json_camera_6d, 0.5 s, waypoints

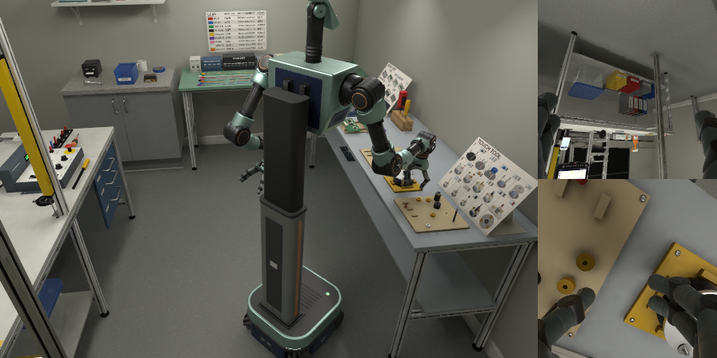R 708 18 1875, -1 83 56, -63 -44 64, 51, tips 0 -40 146, 12 28 147, -12 28 147. L -95 30 1964, -59 80 -5, 62 42 -67, 126, tips 0 75 145, 12 -74 147, -12 -74 147. Base. Camera 1964, -1 -84 -54
{"right": {"position": [0.708, 0.018, 1.875], "rotation": [-0.774, 0.347, -0.529, -0.633, -0.440, 0.637], "gripper": 0.051, "thumb": [0.000, -0.040, 0.146], "index": [0.012, 0.028, 0.147], "middle": [-0.012, 0.028, 0.147]}, "left": {"position": [-0.095, 0.030, 1.964], "rotation": [0.514, 0.427, 0.744, 0.618, 0.417, -0.667], "gripper": 0.126, "thumb": [0.000, 0.075, 0.145], "index": [0.012, -0.074, 0.147], "middle": [-0.012, -0.074, 0.147]}, "base": [0.000, 0.000, 0.000]}

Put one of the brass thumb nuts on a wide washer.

{"right": {"position": [0.720, 0.052, 1.854], "rotation": [-0.695, 0.392, -0.603, -0.719, -0.398, 0.569], "gripper": 0.034, "thumb": [0.000, -0.026, 0.146], "index": [0.012, 0.023, 0.147], "middle": [-0.012, 0.024, 0.147]}, "left": {"position": [-0.095, 0.030, 1.964], "rotation": [0.514, 0.427, 0.744, 0.618, 0.417, -0.667], "gripper": 0.126, "thumb": [0.000, 0.075, 0.145], "index": [0.012, -0.074, 0.147], "middle": [-0.012, -0.074, 0.147]}, "base": [0.000, 0.000, 0.000]}
